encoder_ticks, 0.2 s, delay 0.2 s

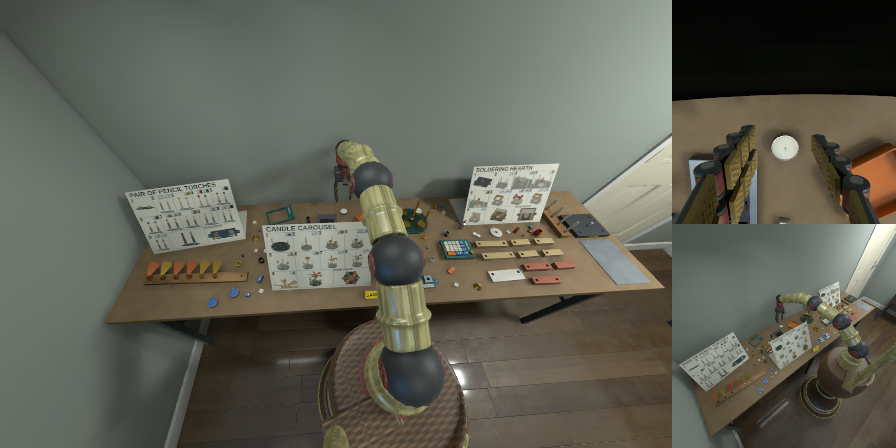R joints 13 56 17 44 0 63 4, 812 -178 95, -1 0 -100, -28 -96 0, 56. Torso joints 273. Base. Camera 53 163 937, 57 -22 -79, -36 -93 0
2195,2684,2246,2552,2046,2760,2089,56,273,0,0,2048

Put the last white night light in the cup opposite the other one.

2194,2695,2247,2547,2047,2752,2072,56,273,0,0,2048
